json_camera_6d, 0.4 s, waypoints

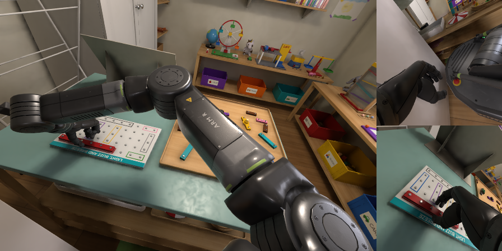R -359 48 549, -14 73 66, 18 -64 75, 28, tips 15 25 124, 23 68 125, 7 68 125, -10 41 62, -22 40 56. L -247 790 289, -5 63 77, 19 77 -61, 31, tips 15 -23 124, 21 -70 126, 4 -70 125, -12 -71 122, -28 -73 109. Base. Head -45 34. Camera 1246, 14 -74 -66
{"right": {"position": [-0.359, 0.048, 0.549], "rotation": [-0.974, -0.224, 0.042, 0.180, -0.640, 0.747], "gripper": 0.028, "thumb": [0.015, 0.025, 0.124], "index": [0.023, 0.068, 0.125], "middle": [0.007, 0.068, 0.125], "ring": [-0.010, 0.041, 0.062], "little": [-0.022, 0.040, 0.056]}, "left": {"position": [-0.247, 0.790, 0.289], "rotation": [0.980, -0.116, 0.160, 0.190, 0.765, -0.615], "gripper": 0.031, "thumb": [0.015, -0.023, 0.124], "index": [0.021, -0.070, 0.126], "middle": [0.004, -0.070, 0.125], "ring": [-0.012, -0.071, 0.122], "little": [-0.028, -0.073, 0.109]}, "base": [0.000, 0.000, 0.000], "head": [-0.785, 0.594]}

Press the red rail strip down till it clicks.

{"right": {"position": [-0.361, 0.057, 0.531], "rotation": [-0.974, -0.224, 0.042, 0.180, -0.641, 0.746], "gripper": 0.028, "thumb": [0.015, 0.025, 0.124], "index": [0.023, 0.068, 0.125], "middle": [0.007, 0.068, 0.125], "ring": [-0.010, 0.041, 0.065], "little": [-0.022, 0.040, 0.058]}, "left": {"position": [-0.247, 0.790, 0.289], "rotation": [0.980, -0.116, 0.160, 0.190, 0.765, -0.615], "gripper": 0.031, "thumb": [0.015, -0.023, 0.124], "index": [0.021, -0.070, 0.126], "middle": [0.004, -0.070, 0.125], "ring": [-0.012, -0.070, 0.122], "little": [-0.028, -0.073, 0.109]}, "base": [0.000, 0.000, 0.000], "head": [-0.785, 0.594]}
